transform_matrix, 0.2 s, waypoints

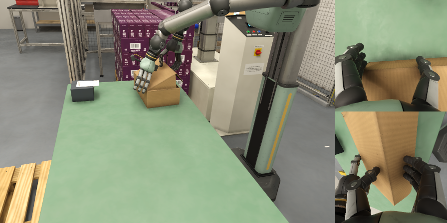R 575 -73 163, 33 3 -94, -94 -4 -33, 54, tips 0 -35 145, 23 36 146, 0 36 147, -23 37 146. L 746 7 96, 43 5 -90, -4 -100 -8, 120, tips 0 70 145, 23 -68 146, 0 -68 147, -23 -68 146. Base. Camera 906 1181 587, -23 -85 -48, -97 24 4
right matrix: 0.051 -0.944 0.326 0.575 -0.999 -0.043 0.031 -0.073 -0.015 -0.327 -0.945 0.163; gripper: 0.054; thumb: 0.000 -0.035 0.145; index: 0.023 0.036 0.146; middle: 0.000 0.036 0.147; ring: -0.023 0.037 0.146
left matrix: 0.901 -0.044 0.432 0.746 -0.075 -0.996 0.054 0.007 0.428 -0.081 -0.900 0.096; gripper: 0.120; thumb: 0.000 0.070 0.145; index: 0.023 -0.068 0.146; middle: 0.000 -0.068 0.147; ring: -0.023 -0.068 0.146
base: 0.000 0.000 0.000

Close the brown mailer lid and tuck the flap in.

right matrix: 0.050 -0.943 0.329 0.574 -0.999 -0.043 0.029 -0.070 -0.014 -0.330 -0.944 0.161; gripper: 0.056; thumb: 0.000 -0.037 0.145; middle: 0.000 0.037 0.147; ring: -0.023 0.036 0.146
left matrix: 0.901 -0.054 0.430 0.740 -0.083 -0.995 0.050 0.008 0.426 -0.081 -0.901 0.096; thumb: 0.000 0.070 0.146; middle: 0.000 -0.068 0.146
